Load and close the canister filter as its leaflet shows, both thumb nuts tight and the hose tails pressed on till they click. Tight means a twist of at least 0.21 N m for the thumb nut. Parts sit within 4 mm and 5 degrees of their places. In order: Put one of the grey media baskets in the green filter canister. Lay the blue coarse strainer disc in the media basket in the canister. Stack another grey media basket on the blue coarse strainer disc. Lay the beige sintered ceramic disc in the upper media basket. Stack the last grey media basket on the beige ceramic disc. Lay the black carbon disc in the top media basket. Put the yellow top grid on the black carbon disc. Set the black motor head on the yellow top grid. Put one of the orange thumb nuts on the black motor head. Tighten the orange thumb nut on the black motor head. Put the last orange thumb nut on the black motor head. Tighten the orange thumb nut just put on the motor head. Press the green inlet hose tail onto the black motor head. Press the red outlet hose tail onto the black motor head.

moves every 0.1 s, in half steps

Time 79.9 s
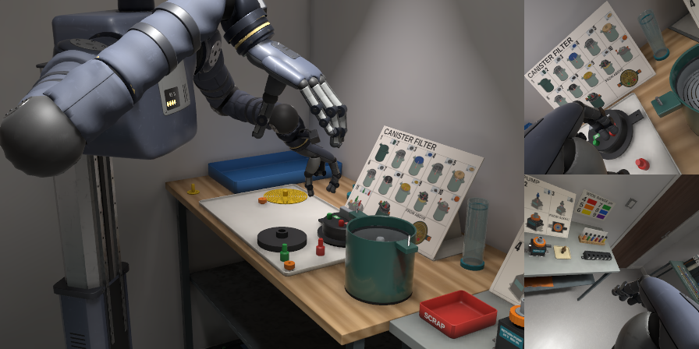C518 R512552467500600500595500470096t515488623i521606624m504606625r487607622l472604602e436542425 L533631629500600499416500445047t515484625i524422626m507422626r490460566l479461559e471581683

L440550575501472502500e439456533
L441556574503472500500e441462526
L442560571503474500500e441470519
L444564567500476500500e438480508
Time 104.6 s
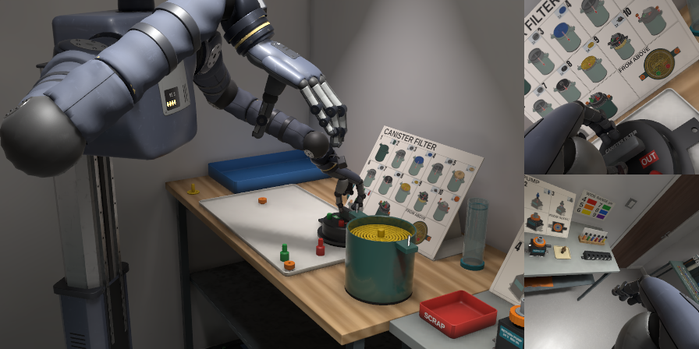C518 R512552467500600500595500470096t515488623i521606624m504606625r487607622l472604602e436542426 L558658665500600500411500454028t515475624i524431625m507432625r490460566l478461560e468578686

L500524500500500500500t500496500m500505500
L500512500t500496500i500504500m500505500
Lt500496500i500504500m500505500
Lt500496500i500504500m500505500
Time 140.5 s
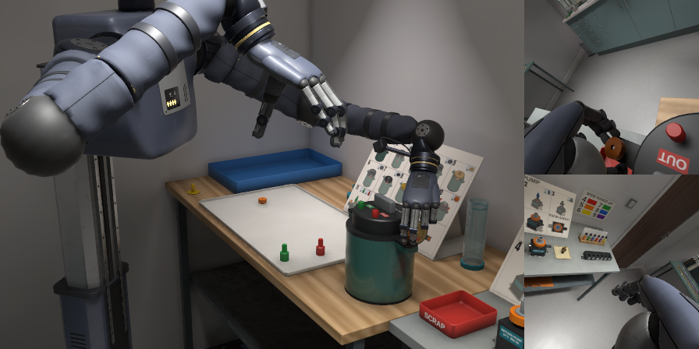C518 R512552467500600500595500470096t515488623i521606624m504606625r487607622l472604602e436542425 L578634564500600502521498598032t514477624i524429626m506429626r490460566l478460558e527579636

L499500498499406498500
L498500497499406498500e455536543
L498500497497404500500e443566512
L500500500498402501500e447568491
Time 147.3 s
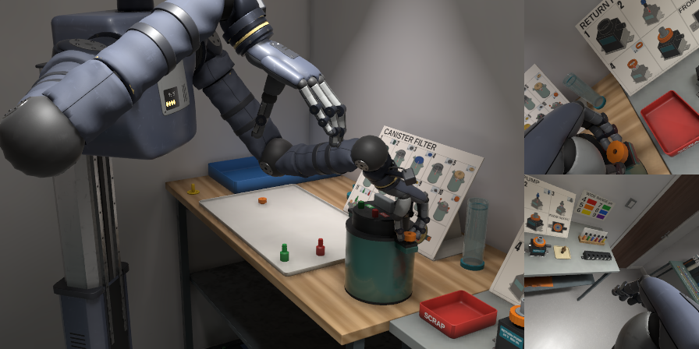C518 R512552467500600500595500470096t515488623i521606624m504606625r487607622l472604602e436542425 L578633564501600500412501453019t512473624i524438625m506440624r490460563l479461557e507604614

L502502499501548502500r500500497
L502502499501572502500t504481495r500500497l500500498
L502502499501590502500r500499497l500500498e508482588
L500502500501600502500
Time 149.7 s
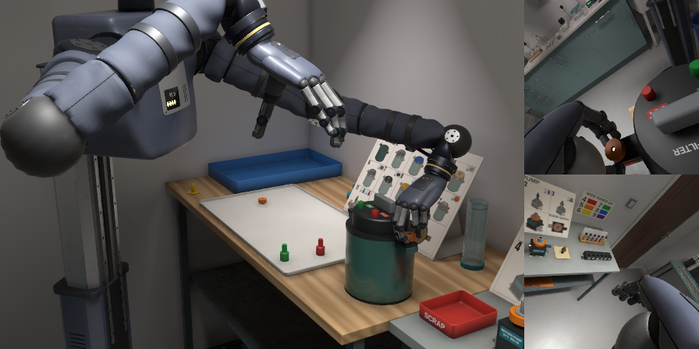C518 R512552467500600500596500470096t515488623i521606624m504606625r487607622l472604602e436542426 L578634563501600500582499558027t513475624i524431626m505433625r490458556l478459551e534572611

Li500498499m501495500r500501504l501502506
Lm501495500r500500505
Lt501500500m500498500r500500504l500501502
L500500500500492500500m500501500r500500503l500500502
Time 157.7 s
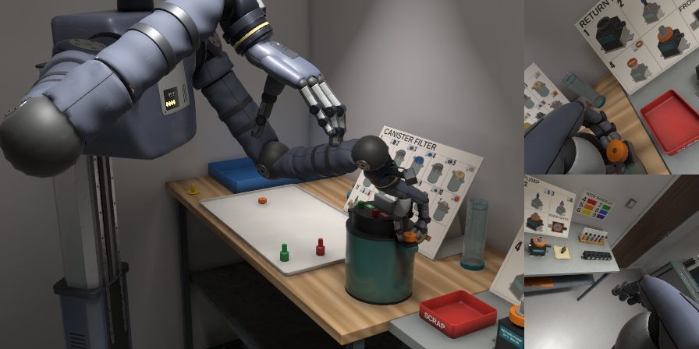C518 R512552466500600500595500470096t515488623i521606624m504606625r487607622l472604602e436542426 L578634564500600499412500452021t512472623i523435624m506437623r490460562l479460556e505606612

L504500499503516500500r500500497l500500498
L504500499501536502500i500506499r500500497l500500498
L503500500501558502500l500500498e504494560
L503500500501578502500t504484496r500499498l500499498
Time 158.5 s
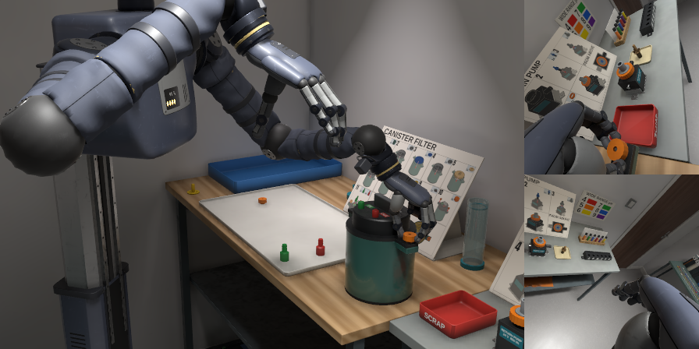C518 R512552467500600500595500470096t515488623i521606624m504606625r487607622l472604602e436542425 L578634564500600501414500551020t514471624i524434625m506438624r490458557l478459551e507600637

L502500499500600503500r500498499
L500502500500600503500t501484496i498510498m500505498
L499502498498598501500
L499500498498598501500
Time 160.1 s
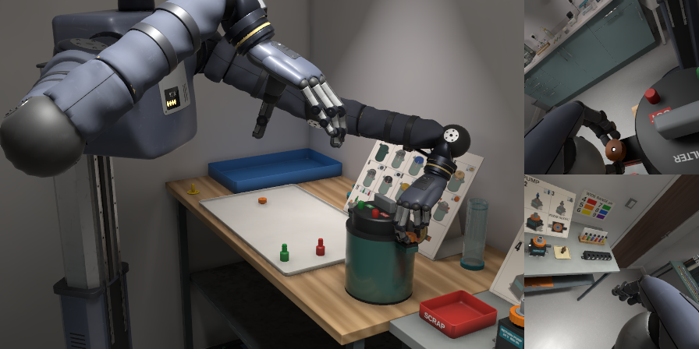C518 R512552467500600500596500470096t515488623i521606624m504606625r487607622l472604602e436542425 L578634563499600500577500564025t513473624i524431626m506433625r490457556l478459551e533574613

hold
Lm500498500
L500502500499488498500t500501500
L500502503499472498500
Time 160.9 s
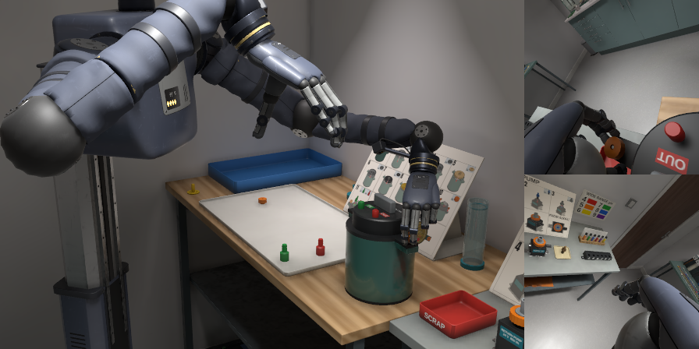C518 R512552467500600500595500470096t515488623i521606624m504606625r487607622l472604602e436542425 L578634564500600501519499598032t514477624i524429626m506430625r490458561l478460554e525584631

L499500498499392498500t501500500l500500502
L499498496497394500500r500500502e439554538
L499498498497396500500e434564506
L500502500500396500500r500501501l501500501
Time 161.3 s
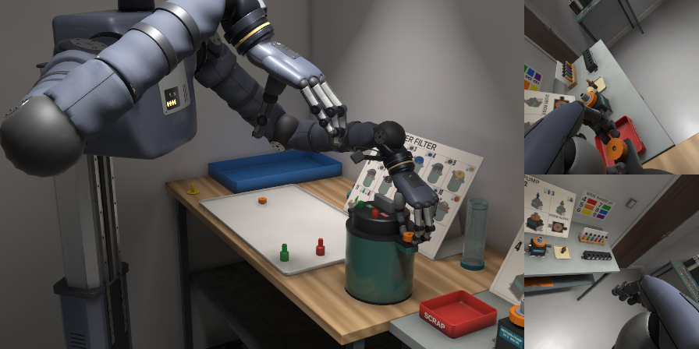C518 R512552467500600500595500470096t515488623i521606624m504606625r487607622l472604602e436542425 L578634564500600500443500582031t514475624i524429626m506430625r490459563l478460556e512595640

L500502500500394500500r500501501
L499500498500392500500t500501500r500501501l500500501e459550441
L500500500500390500500r500500502l500500502
L500502500501388502500r500500502
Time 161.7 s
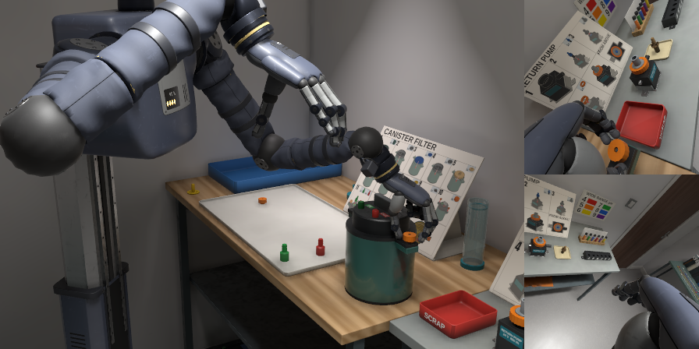C518 R512552467500600500595500470096t515488623i521606624m504606625r487607622l472604602e436542426 L578634564501600499401501516032t514477624i524429626m506430625r490460565l478460558e502605629

L499502498501396502500t501492501i500506500m500507501r500500502l501501502e491516405
L499500496503406500500t501490501m500510501l501501502e513496423
L499500498503426500500t501499500i500507500m500505500
L500500500501452502500t502496498i500502499
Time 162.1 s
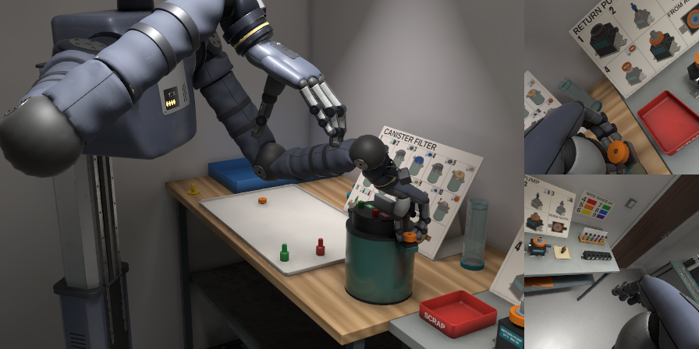C518 R512552466500600500595500470096t515488623i521606624m504606625r487607622l472604602e436542426 L578634564501600499411501455023t513475625i524436626m506437625r490460566l479461560e503607613

L502502499501474502500t503491498i500503499m500501499r500500499l500500499
Lt503484496i499505498m500504498r500500497l500500497
L502500499501502502500t504479494i499507498m500507497
L502500499501512502500i499507498r500500497l501500497
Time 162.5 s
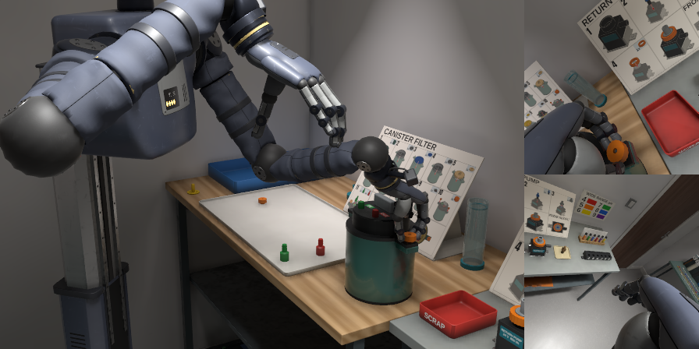C518 R512552466500600500595500470096t515488623i521606624m504606625r487607622l472604602e436542425 L578634564501600499413501450019t512472624i524437625m506439624r490460564l479461557e503607610

L504500499501530502500i499508498r500500497e509498534
L504500499501554502500r500500497l501499498e512494564
L504500499501576502500r500500497l500500498
L503500500501590502500t504481495r500500497l500500498
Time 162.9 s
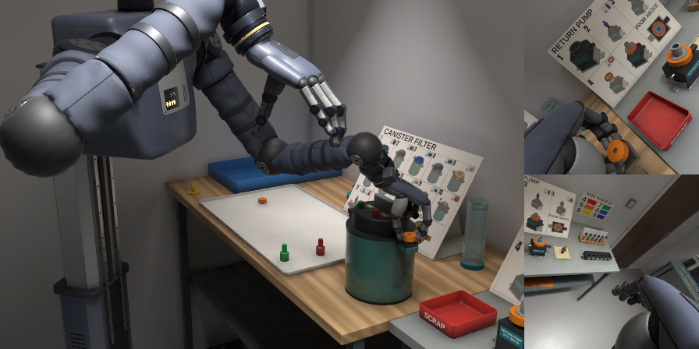C518 R512552467500600500595500470096t515488623i521606624m504606625r487607622l472604602e436542425 L578634564501600500400501492019t513472624i524437625m506440624r490460560l479460554e504606621

L502500499500598500500e515474590
L502502499500600500500i498509497r500499498l500499498
L500502500501600502500
L499500498500600503500
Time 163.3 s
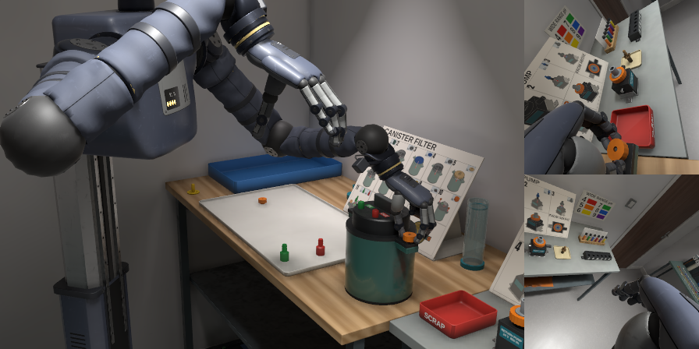C518 R512552467500600500595500470096t515488623i521606624m504606625r487607622l472604602e436542425 L578634564501600501420500561018t514471624i524435626m507439624r491459558l479459552e508599639

L499502498500600503500t502483495r499499499l500499499
L498502501498600501500
L497500502498598501500
L497500502500598500500t502484495i499512496r500499499
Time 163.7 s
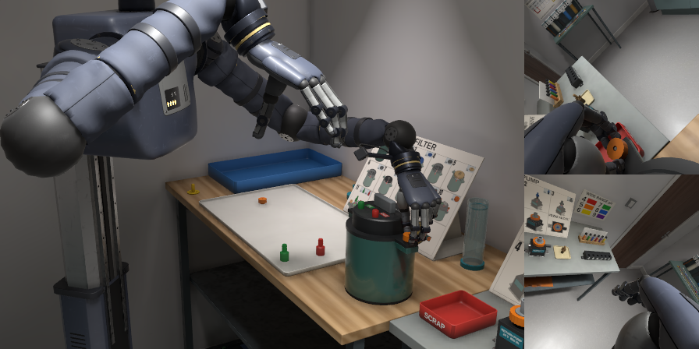C518 R512552466500600500595500470096t515488623i521606624m504606625r487607622l472604602e436542425 L579634563501600500481500598019t514470624i524434626m506438624r490459557l478458551e517589642

L497500502501600502500
L497500502501602502500
L497500505501596502500
L497500505501586502500
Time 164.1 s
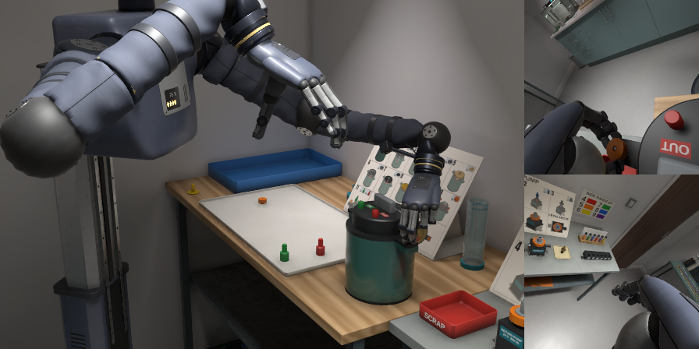C518 R512552466500600500595500470096t515488623i521606624m504606625r487607622l472604602e436542425 L579634563501600500550500587018t513470624i525435625m506438624r490458556l478458551e527582627

L497500505501568502500
L496498508501548502500
L497498510501530502500t502492498i499506499m500504499
L499500508500516500500t501500500i500499500m500501500
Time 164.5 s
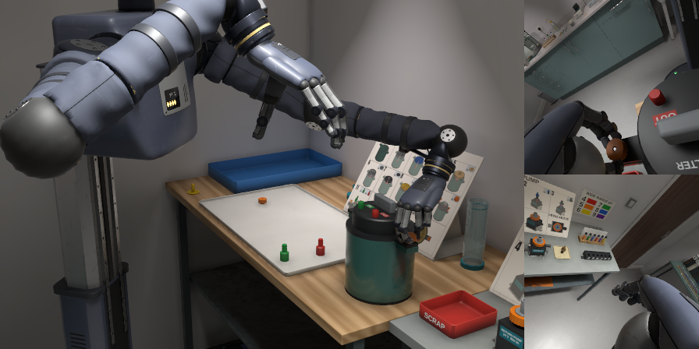C518 R512552466500600500595500470096t515488623i521606624m504606625r487607622l472604602e436542426 L578634563501600500574500568019t512470624i525434626m507437625r490458556l478458551e532576616

Lt501501500i500498500m500499500
Lt500502500i500498500m500497500
Lt500503500i500497500m500496500
Lt501505500i500496500m500495500r500501502l500501501
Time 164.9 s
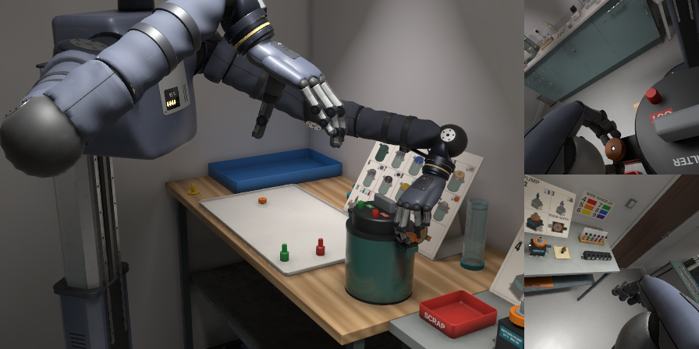C518 R512552467500600500596500470096t515488623i521606624m504606625r487607622l472604602e436542426 L579634563501600499574500567026t512473624i525431626m506433625r490458556l478458551e532575615

L498500504501502502500t502504500m500495500r500503503l500501504
Lt502503500i499499500m500496500r500501506l500501503
Lt502501500r500500504l501501505
Lm500500501r500501503l501501504
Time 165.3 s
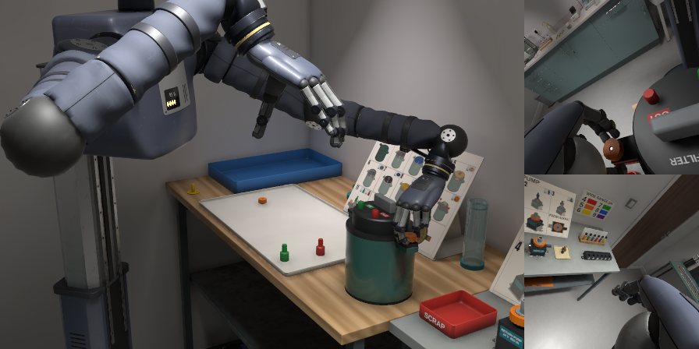C518 R512552467500600500596500470096t515488623i521606624m504606625r487607622l472604602e436542426 L578634564500600500575500566033t514477624i524429626m506428625r490460562l479460556e532575615

Lm500501500r500500502l501501504
L499498498r500500502l500500502
Lr500500502
Lr500500502l500500501
hold
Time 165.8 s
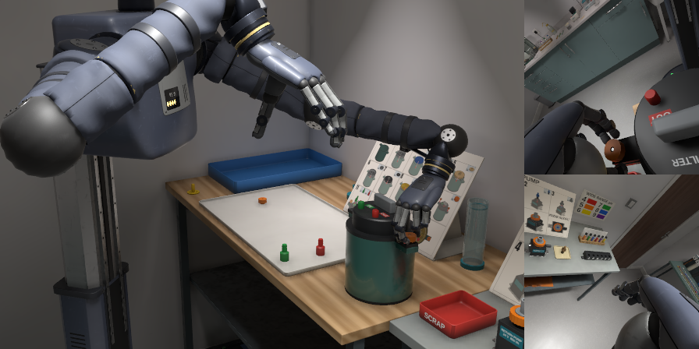C518 R512552467500600500595500470096t515488623i521606624m504606625r487607622l472604602e436542426 L578634564500600500575500566032t515477624i524429626m506429625r490460565l479461559e532575615

hold
L500498503500484500500
L500500503500464500500
L500502503500440500500e477530571
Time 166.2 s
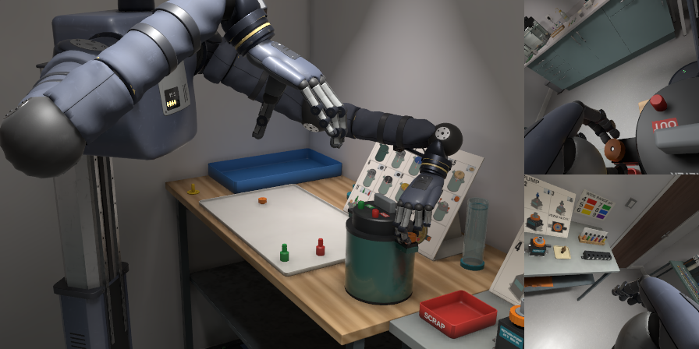C518 R512552466500600500595500470096t515488623i521606624m504606625r487607622l472604602e436542426 L578634564500600500561499579032t515477624i524429626m506429625r490460566l479461560e531577619

L498500501500418500500
L498500501498404501500
L498500501498398501500
L499500498500398500500
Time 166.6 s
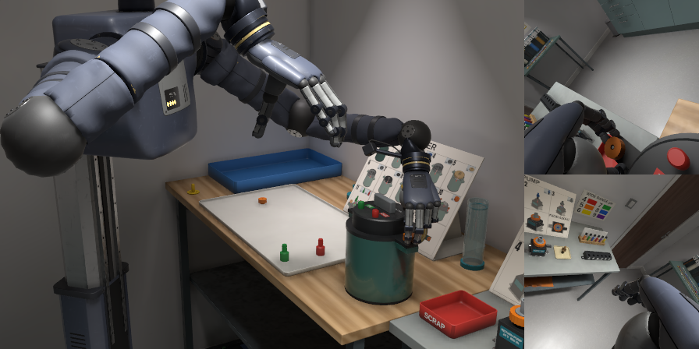C518 R512552467500600500595500470096t515488623i521606624m504606625r487607622l472604602e436542426 L578634564499600501494499600032t515477624i524429626m506429625r490460566l479461560e522585637

L498498497499400498500e444544539
L499498496499400498500e437564504
L499502498500398500500
L500502500500396500500e456554466
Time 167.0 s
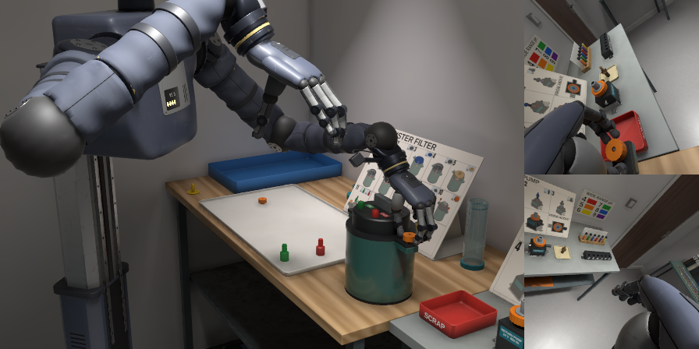C518 R512552467500600500595500470096t515488623i521606624m504606625r487607622l472604602e436542425 L578634564500600500427500569032t515476624i524429626m506429625r490460566l479461560e510596641

L500500500500396500500
L500502500501394502500
L502500499503396500500t500498500i500504500m500503500
L500502497503406500500t500490500i500511500m500511500
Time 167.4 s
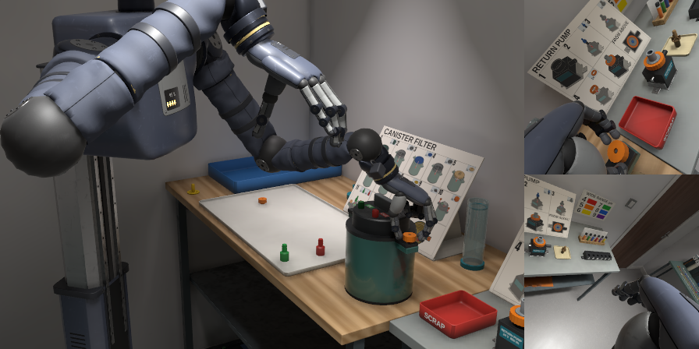C518 R512552467500600500595500470096t515488623i521606624m504606625r487607622l472604602e436542426 L578634564500600499400500499029t515475624i524432626m506431625r490460566l479461560e503606627

L500502497503418500500t501496500i500502500m500502500l500500499e503504423
L500500500501440502500t502491498i499502499m500501499r500499498l500500498e518490452
L502502499501462502500t503485496i499503498m500502498r500500497l501500497
L502502499501480502500t503484496i499505498m500504498r500500497
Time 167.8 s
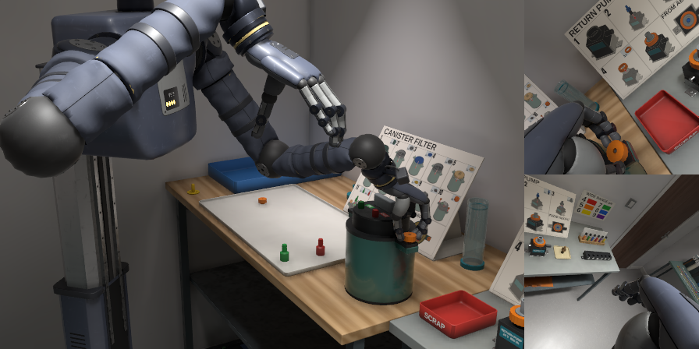C518 R512552467500600500595500470096t515488623i521606624m504606625r487607622l472604602e436542426 L578634563501600499408500461021t512472624i523435625m506436624r490460563l479461557e505606616

Lt504483495i500507498m500506498r500500497l501499497
L504500499503508500500r500500497
L504500499503520500500i499507498r500500497l500500498
L503502500501542502500t505483495m500503499r500500497l500500498
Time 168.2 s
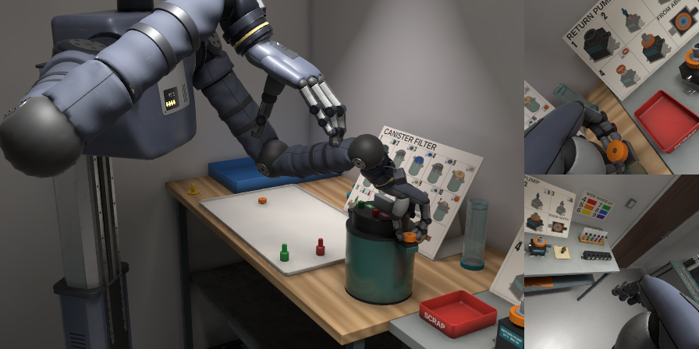C518 R512552467500600500595500470096t515488623i521606624m504606625r487607622l472604602e436542426 L578634564501600500405501469020t513472624i523436625m506438623r490460560l479460554e504606616

L503502500500568503500l500500498
L503500500501588502500r500499498l500499498
L502502499501600502500i499508498r500499498l500499498
L500502497501606502500
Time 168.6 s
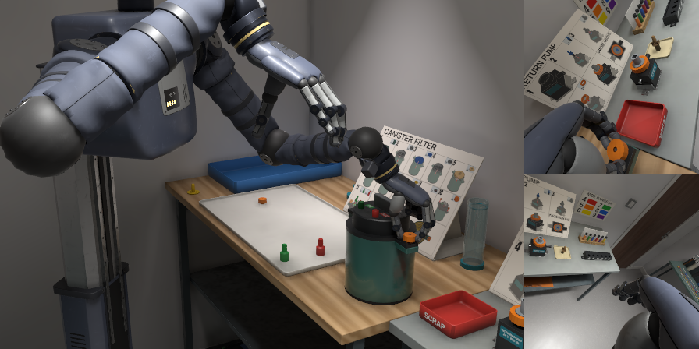C518 R512552467500600500595500470096t515488623i521606624m504606625r487607622l472604602e436542426 L578634564500600501406500534020t515471624i523435625m506438623r490459557l479459552e506603632

L499502498498606501500t502484496r499499499l500499499
L499502498498604501500
L497502500498602501500
L498500501500600503500t501485496r500498499
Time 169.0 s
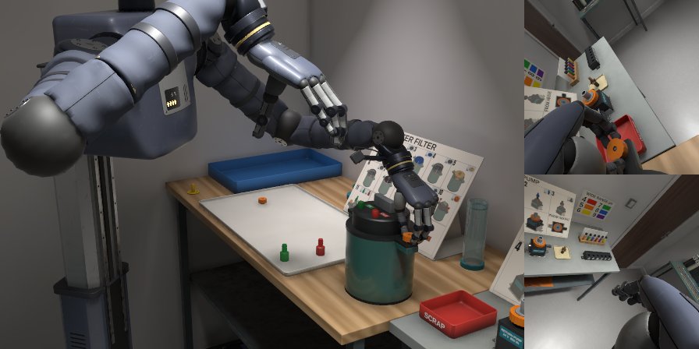C518 R512552467500600500595500470096t515488623i521606624m504606625r487607622l472604602e436542425 L578634564500600500457500590019t514470624i524434625m506437624r490458556l478458551e513593643

L498500501501600502500
L498502501500602500500
L497502502498604501500
L498500504498598501500t500488496i499511497
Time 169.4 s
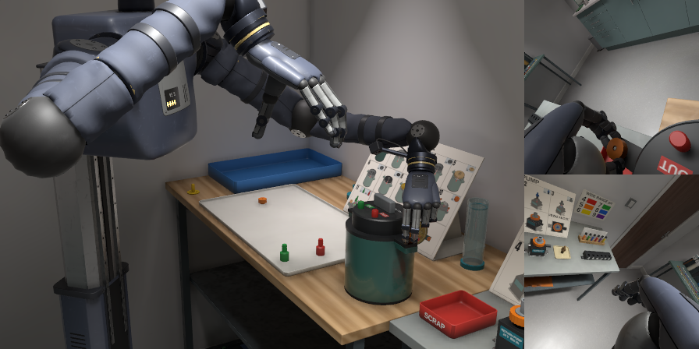C518 R512552466500600500595500470096t515488623i521606624m504606625r487607622l472604602e436542425 L578634563500600499531500595019t514469624i524433625m506436624r490457556l478458551e524585633

L498500504500586500500
L498500504503566500500t501487496m500505498
L497500505503546500500t500489497i499510498
L498500507503528500500t500495499i499505499m500502500
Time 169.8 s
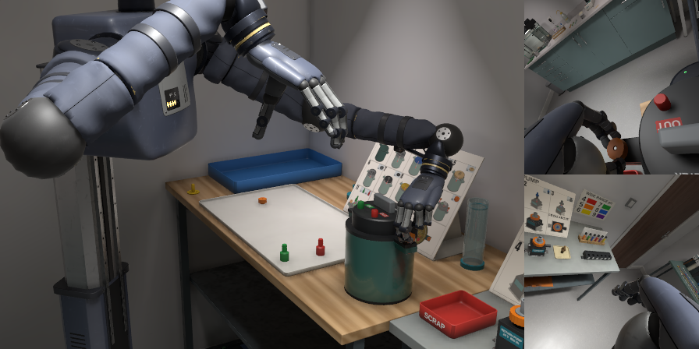C518 R512552466500600500595500470096t515488623i521606624m504606625r487607622l472604602e436542425 L578634563500600499568501573020t515470624i524433626m506436624r490457556l478458551e531577619

L499500508502514499500t499500500i500499500m500499500
Lt499502500i500498500m500498500
Lt499503500i500498500m500497500
Lt500504500i500498500m500497500
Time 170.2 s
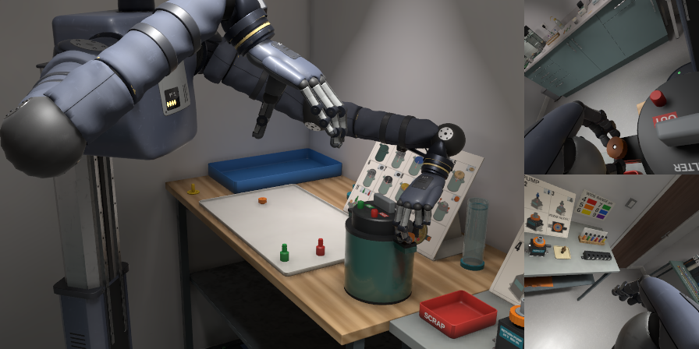C518 R512552466500600500595500470096t515488623i521606624m504606625r487607622l472604602e436542425 L578634563500600499571500571026t514472624i524429626m506433624r490457556l478458551e532576617

hold
Li500500499m501498500
L494502505503492500500i500500499
L489504506504482502500
